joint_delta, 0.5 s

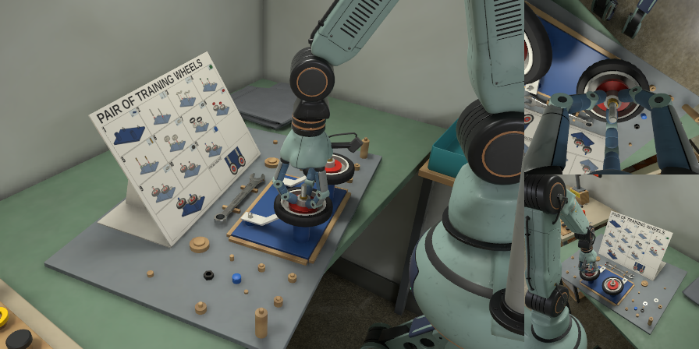R joints -15 1 139 -6 32 -69, 272 75 122, 1 -1 -100, 1 100 -1, 20, tips 0 -17 142, 16 9 142, -15 9 142. Torso joints 240. Base. Camera 35 789 644, 35 -77 -53, -91 -42 0

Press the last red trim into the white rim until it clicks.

R504517507508478489484t500500499i498500499m502499499 B500500500
